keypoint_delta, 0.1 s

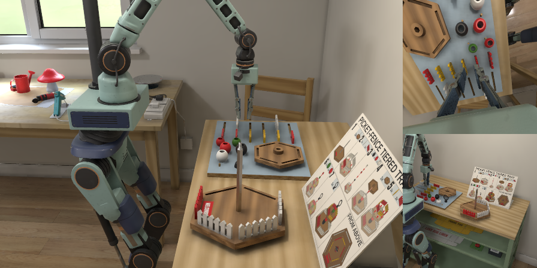R 150 568 1452, 0 100 1, -99 0 12, 24. Base. Camera 701, -1 41 91, 100 2 0

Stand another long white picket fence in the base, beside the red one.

R495502555499500500499500499 B500500500
